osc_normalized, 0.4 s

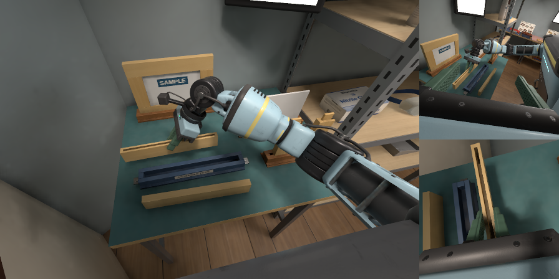R 564 28 77, -1 57 -82, 100 2 0, 18. L 347 302 393, 33 -91 -25, -94 -34 -1, 110. Base. Head -12 49. Camera 188 -16 512, 64 -13 -76, -21 -98 0

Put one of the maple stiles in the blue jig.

[0.000, -0.001, 0.051, 0.000, 0.000, 0.000, 1.00, 0.000, 0.000, 0.000, 0.000, 0.000, 0.000, -1.00, 0.000, 0.000, 0.000, 0.000, 0.000]
